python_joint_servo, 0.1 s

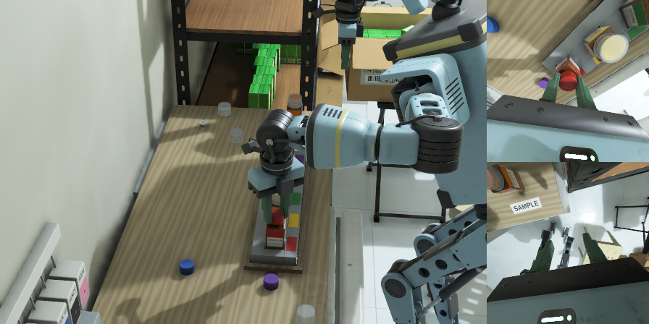R joints 139 15 -91 106 -69 89 -119, 398 -4 180, -1 0 -100, 50 -86 0, 56. L joints 95 128 -70 109 103 -87 -41, 191 646 126, -1 0 -100, -42 -91 0, 31. Torso joints 386. Base. Camera -514 1706 1102, 50 -67 -55, -80 -59 -1
right.servo_j([2.433, 0.267, -1.584, 1.858, -1.205, 1.554, -2.084])
right.gripper.move(0.056)
left.servo_j([1.654, 2.228, -1.223, 1.911, 1.805, -1.510, -0.718])
left.gripper.move(0.031)
torso.move(0.386)
base.move(0.000, 0.000, 0.000)

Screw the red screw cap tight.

right.servo_j([2.433, 0.266, -1.585, 1.857, -1.205, 1.554, -2.083])
left.servo_j([1.670, 2.226, -1.231, 1.913, 1.795, -1.516, -0.942])
left.gripper.move(0.024)
